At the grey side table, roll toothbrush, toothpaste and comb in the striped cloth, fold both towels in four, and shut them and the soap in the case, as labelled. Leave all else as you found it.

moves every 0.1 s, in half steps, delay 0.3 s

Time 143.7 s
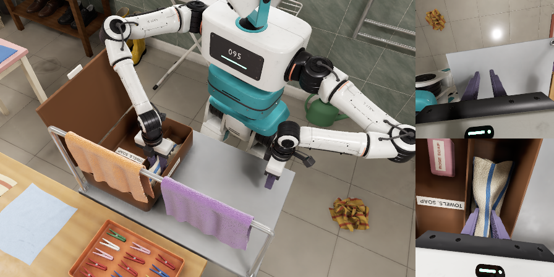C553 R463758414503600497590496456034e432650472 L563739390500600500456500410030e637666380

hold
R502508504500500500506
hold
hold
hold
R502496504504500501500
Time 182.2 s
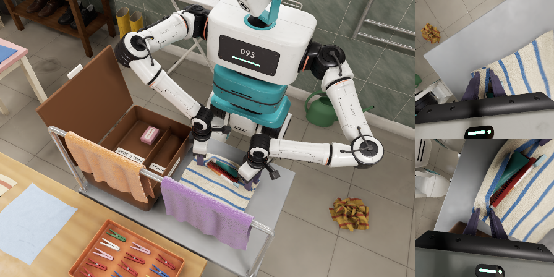C553 R503762428500600506489506401029e450648448 L551762400504600504428506431029e621684385

R500504503500500500490 L503502503500500500490
R500502506500500500490 L504502504500500500497
R500502506500500500496 L504504504
R500504506500500500490 L504504504501500499494
R500502506500500500490
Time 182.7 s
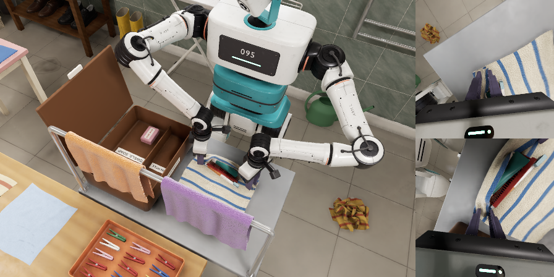C553 R503762428500600506489506401019e450648448 L551762401504600504428505431017e622684385

R500502506 L504504504500500500497
R499504504
R499504504500500500496 L506504503501500499497
R499504507 L507504504
hold
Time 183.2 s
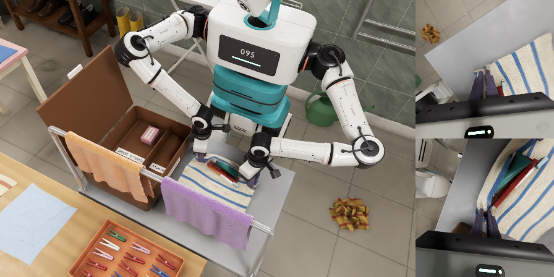C553 R504762429500600505489505401010e449648448 L551762401504600503428505431009e622684385

R500504506 L506506505
R499504507 L506504505
hold
hold
hold
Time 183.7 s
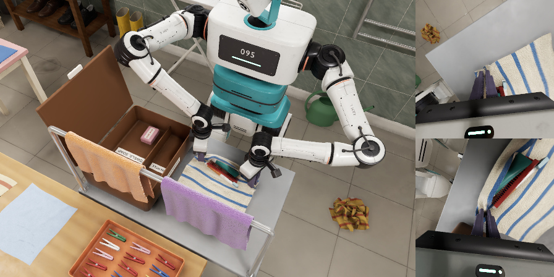C553 R504762430501600505489505401007e449648448 L552762402504600504428505431007e622684385

R499506504
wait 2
R499498501501504501500 L504498501499494501500
R497492500499510501500 L504492498497488503500
R497486500496512502500 L503488497497486503500
R496484499496512502500 L501484496497488503500
